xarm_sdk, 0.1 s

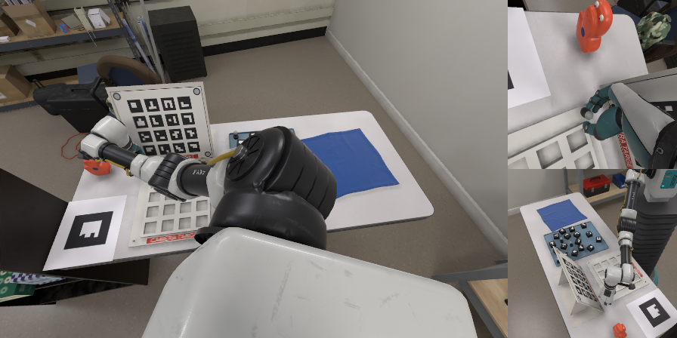R 549 -358 52, -41 23 -88, 77 -43 -47, 25, tips 15 27 124, 24 67 125, 6 67 125, -10 40 66, -22 40 60. Base. Head -75 57. Camera 14 -72 724, 13 -52 -84, -97 -26 1
arm.set_servo_cartesian([548.8, -357.9, 52.4, -151.9, 0.2, 60.8])
arm.set_gripper_position(222)
arm.move_thumb(14.9, 26.7, 124.4)
arm.move_index(24.0, 66.7, 125.4)
arm.move_middle(5.9, 66.8, 125.0)
arm.move_ring(-9.8, 40.4, 65.8)
arm.move_little(-21.7, 39.6, 59.6)
base.move(0.0, 0.0, 0.0)
head.move(-75.0, 57.0)

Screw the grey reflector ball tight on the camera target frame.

arm.set_servo_cartesian([548.7, -357.9, 51.4, -151.9, 0.2, 60.8])
arm.set_gripper_position(208)
arm.move_thumb(15.0, 29.3, 124.4)
arm.move_index(24.0, 64.2, 125.4)
arm.move_middle(5.9, 64.7, 125.0)
arm.move_ring(-9.8, 40.5, 65.4)
arm.move_little(-21.5, 39.6, 59.6)
head.move(-74.9, 57.0)
